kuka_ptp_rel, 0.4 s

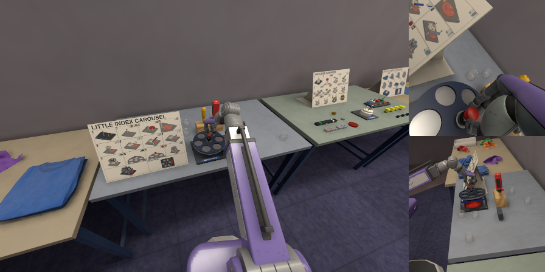R joints -1 110 39 21 -78 -33, 621 91 133, 1 1 -100, 81 58 1, 14, tips 15 31 122, 24 62 123, 7 59 122, -8 28 65, -17 30 57. Torso joints 507. Base. Camera 39 165 644, 74 -6 -67, -8 -100 0

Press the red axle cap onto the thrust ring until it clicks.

PTP_REL {A1 -0.38, A2 -0.35, A3 -1.1, A4 -0.85, A5 0.49, A6 -0.71}
GRIP(0.5)
SET_middle({middle_x 0.4, middle_y 1.4, middle_z 1.6})
